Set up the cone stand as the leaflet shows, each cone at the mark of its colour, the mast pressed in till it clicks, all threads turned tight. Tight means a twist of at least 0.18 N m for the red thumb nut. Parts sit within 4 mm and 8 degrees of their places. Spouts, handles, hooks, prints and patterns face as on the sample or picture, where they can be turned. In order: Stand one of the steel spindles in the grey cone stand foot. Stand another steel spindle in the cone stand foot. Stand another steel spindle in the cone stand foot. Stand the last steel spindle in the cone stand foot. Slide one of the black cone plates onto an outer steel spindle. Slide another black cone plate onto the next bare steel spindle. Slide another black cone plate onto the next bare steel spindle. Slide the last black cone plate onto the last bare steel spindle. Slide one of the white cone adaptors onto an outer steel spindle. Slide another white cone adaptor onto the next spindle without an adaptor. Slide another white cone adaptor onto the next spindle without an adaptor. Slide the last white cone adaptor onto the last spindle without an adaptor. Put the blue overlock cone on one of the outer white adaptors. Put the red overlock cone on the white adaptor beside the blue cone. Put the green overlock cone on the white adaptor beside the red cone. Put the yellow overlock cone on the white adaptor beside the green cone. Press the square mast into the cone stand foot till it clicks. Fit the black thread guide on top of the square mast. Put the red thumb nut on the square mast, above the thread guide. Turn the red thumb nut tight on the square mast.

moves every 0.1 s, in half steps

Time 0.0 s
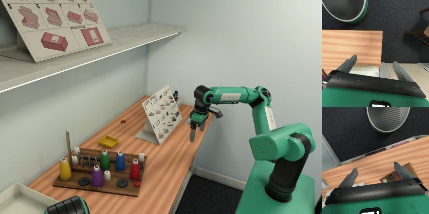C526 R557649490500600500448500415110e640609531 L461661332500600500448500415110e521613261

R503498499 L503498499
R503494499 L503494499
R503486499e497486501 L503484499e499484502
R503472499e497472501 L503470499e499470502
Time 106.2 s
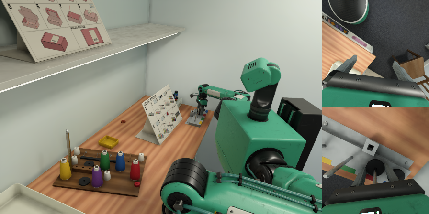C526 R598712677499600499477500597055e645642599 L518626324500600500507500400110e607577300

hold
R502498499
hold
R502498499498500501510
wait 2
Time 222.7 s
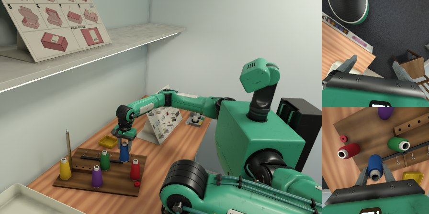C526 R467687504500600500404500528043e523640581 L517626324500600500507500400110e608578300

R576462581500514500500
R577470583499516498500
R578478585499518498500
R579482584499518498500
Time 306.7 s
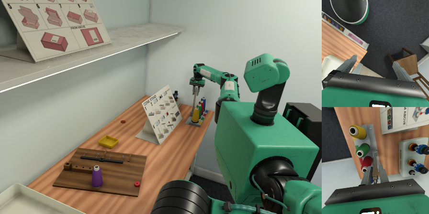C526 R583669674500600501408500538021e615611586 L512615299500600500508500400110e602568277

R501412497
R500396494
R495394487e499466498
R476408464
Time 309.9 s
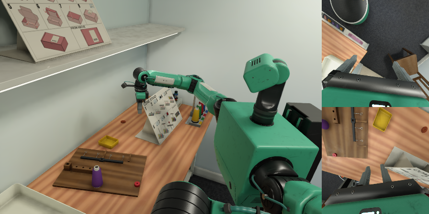C526 R480651544500600500486500599030e563618587 L512615299500600500508500400110e602568277

R434518412498522501500
R435528416499520503500
R439540421501520502500
R446554427500520500500
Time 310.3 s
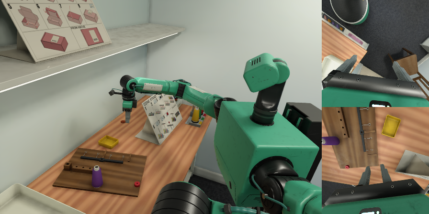C526 R466658526500600500501500600030e543624579 L512615298500600500508500400110e603568276

R451564435498520501500
R463566450499514503500
R472564461
R480566471
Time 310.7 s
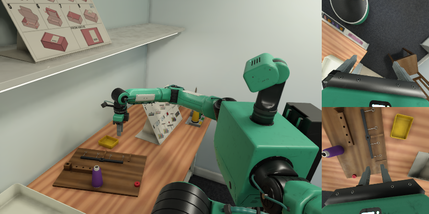C526 R459670517500600500509500600030e533631572 L512616298500600500508500400110e603568276

R482568477500500500500
R486572480
R487570484e485522484
R493572488
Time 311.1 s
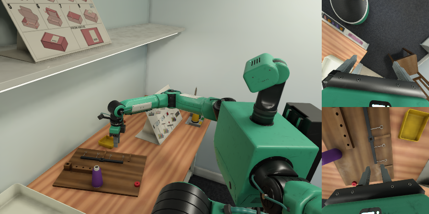C526 R455688512501600500509500600030e529637568 L512616298500600500508500400110e603568276

R495572493
R498574494
R500572496
R502556499
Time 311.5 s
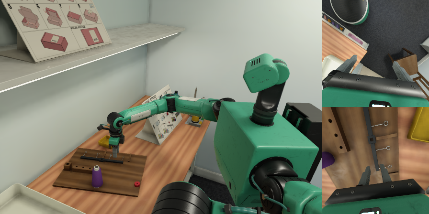C526 R454703510501600500509500600030e529642566 L512615298500600500508500400110e603569276

R501538502
R501518502
R502506499
hold
hold
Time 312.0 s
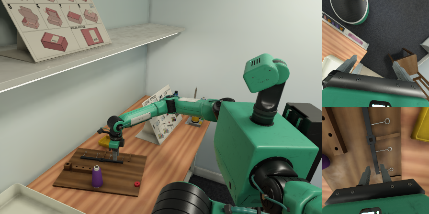C526 R454707511500600500509500600030e529644566 L512615298500600500508500400110e603569276

hold
hold
hold
R501498504
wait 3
R497508503
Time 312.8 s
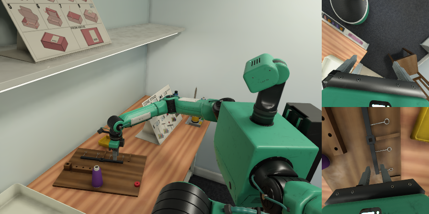C526 R454707511500600500509500600030e529644566 L512615298500600500508500400110e603569276

R493518505499500503500
R493526505
R497528503
R501524502
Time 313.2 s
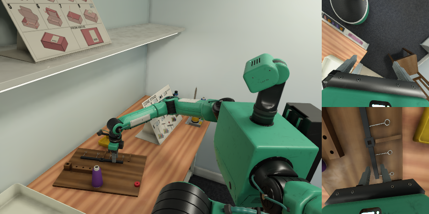C526 R453712512499600500510500600030e529646565 L512615298500600500508500400110e603569276

R500518500
R501510502
hold
R503498501
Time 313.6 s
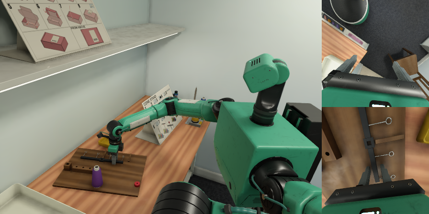C526 R453715512499600500509500600030e529647565 L512615298500600500508500400110e603569276

R502498499500500500469
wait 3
R503498501
hold
hold
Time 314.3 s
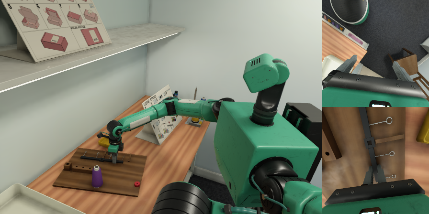C526 R453715512499600500509500600013e529647564 L512616298500600500508500400110e603569276

hold
R501482502
R501464502
R500434500
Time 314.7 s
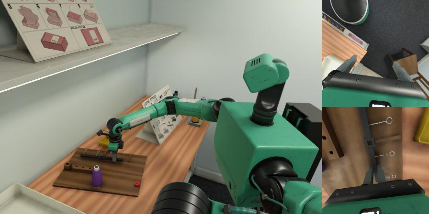C526 R453710512499600500510500600013e529646565 L512616298500600500508500400110e603569276

R502412499
R502394499
R501388502
R500386500
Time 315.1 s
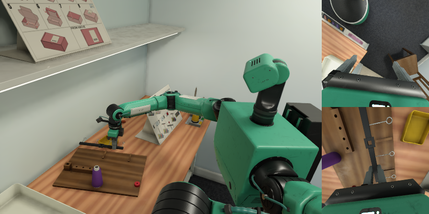C526 R453688512499600500509500600013e529639567 L512615298500600500508500400110e603569276

R502388499
R502386499e485458499
R501386502
R503388501
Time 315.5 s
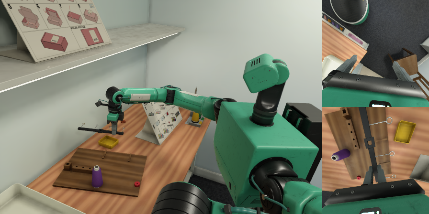C526 R453664512499600500509501600013e526631567 L512616298500600500508500400110e603569277

R503388501e483452494
R509390512e493430503
R520394524501502502500e510418515
R541418546500512500500e538436532 Le496496501
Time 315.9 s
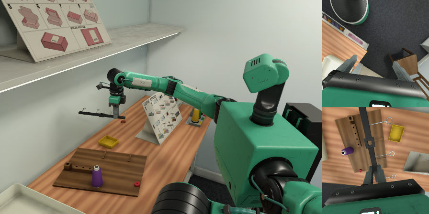C526 R455642515499600500511500599013e526617569 L512616298501600500508500400110e603569277

R558440568500524500500e556464540
R568468581500532500500e574490548
R572484586500534500500e583500549
R574496587499534498500e588498543
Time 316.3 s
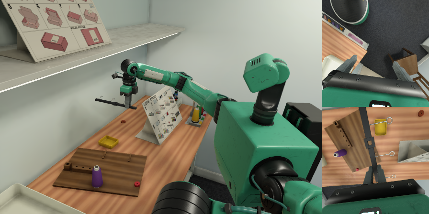C526 R470636532499600500533500594013e541613579 L512615299500600500508500400110e603568277

R574496587499534498500
R574496585500534500500
R574494585500534500500
R574494585500534500500
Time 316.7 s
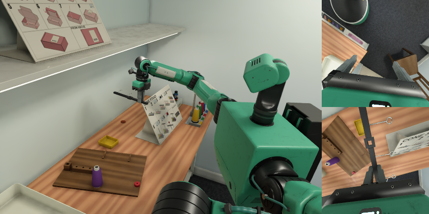C526 R485636550499600500556501583013e562613587 L512615299500600500508500400110e603568277

R574496585499534498500
R574496585501534497500
R574494587502536499500
R574494585502534499500
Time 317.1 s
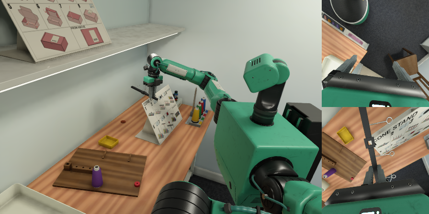C526 R500635569500600500575500566013e583613590 L512615299500600500508500400110e602568277

R574494585500534500500
R574496585500534500500
R574496585500534500500e586482490
R574496585500534500500e582462485
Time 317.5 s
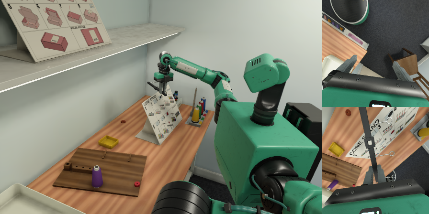C526 R516635587500600499589501545013e601611589 L512615299500600500508500400110e602568277

R574494587502534499500e586446479
R574494585502534499500e578432474
R574494585500534500500e568434471
R574494585500534500500e555456475
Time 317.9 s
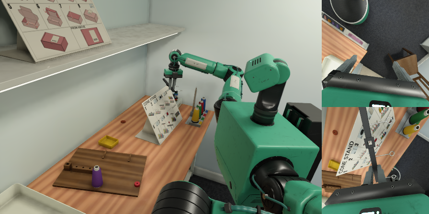C526 R531634605500600499598500522013e618598584 L512615299500600500508500400110e602568277

R574494585502534499500e544482481
R574494585502534499500e537490484
R574496587500536500500e531492486
R574496585500534500500e524496489
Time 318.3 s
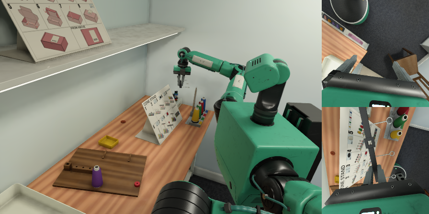C526 R546633623500600499600500496013e626595580 L512615299500600500508500400110e602568277

R574496585502534499500e518496491
R576500584502534499500e512496493
R573504583502534499500e504500499
R570510582502532499500
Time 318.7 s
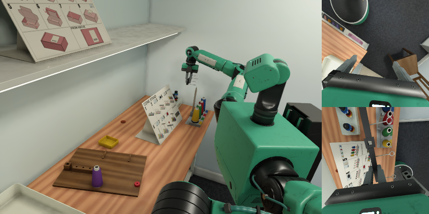C526 R560634639500600499597500474013e628595579 L512615299500600500508500400110e602568277

R566516575502528499500
R557522564502518499500
R549530554
R535544540
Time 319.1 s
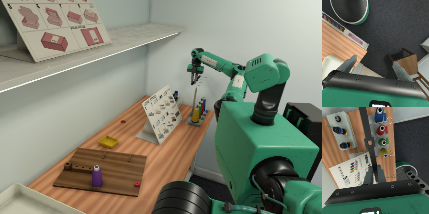C526 R573640655500600499592500461013e627596580 L512615299500600500508500400110e602568277

R523554526
R513548510
R504532500
R501514497
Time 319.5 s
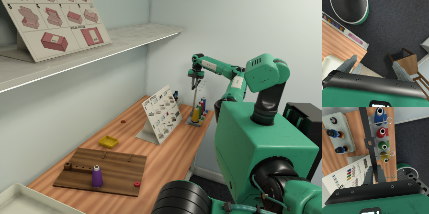C526 R575649657500600499592500461013e627598580 L512615299500600500508500400110e602568277

R501504497
hold
hold
hold
R502498499
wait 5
R503496497
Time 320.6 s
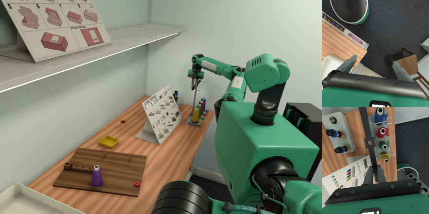C526 R575650657500600500592500461013e627599581 L512615299500600500508500400110e602568277

Re503510501
hold
hold
hold
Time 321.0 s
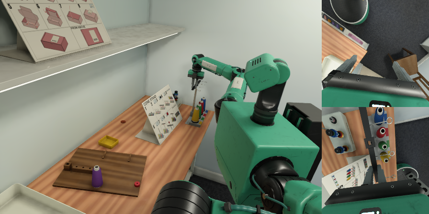C526 R575650657500600499592500461013e627600581 L512615299500600500508500400110e602568277

R503502497
R505504496
R505506496
R505508496
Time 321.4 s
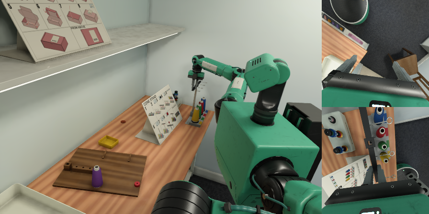C526 R575651656500600499592500461013e628600580 L512615299500600500508500400110e602568277

R504508499
R504508499
R502508499
R501510497
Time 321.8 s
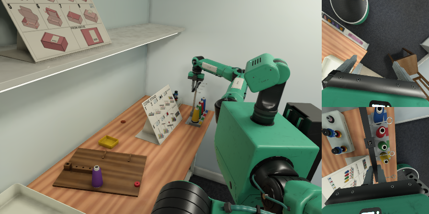C526 R575654656500600499592500461013e628601580 L512615299500600500508500400110e602568277

R502514499
R504518499
R502518499
R502514499
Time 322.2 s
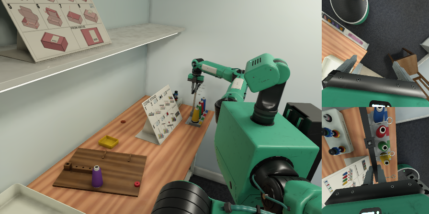C526 R575658656500600499592500461013e629602580 L512615299500600500508500400110e602568277

R502506499
R504502499
R504502499
R502502499498500501500
hold
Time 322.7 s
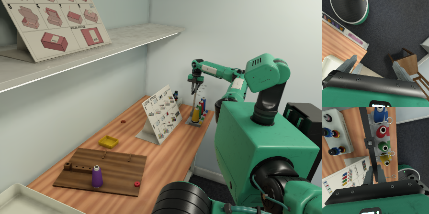C526 R575658656500600500592500462013e629602580 L512615298500600500508500400110e602568277

hold
R501502497498500501521
hold
hold
